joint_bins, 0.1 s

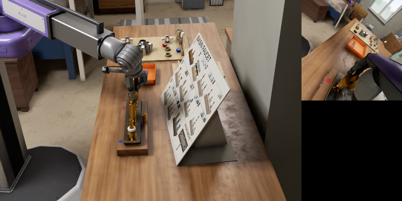R joints 33 83 210 31 -105 -123, 606 -267 87, 0 0 -100, -3 100 0, 32, tips 15 23 122, 24 70 123, 6 70 123, -8 31 78, -18 32 70. Torso joints 708. Camera 832 -1480 824, -11 84 -53, 99 11 -4

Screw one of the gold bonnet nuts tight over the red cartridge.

131 127 113 135 149 157 39 130 134 125 127 125 127 128 124 127 128 128 128 129 128 128 128
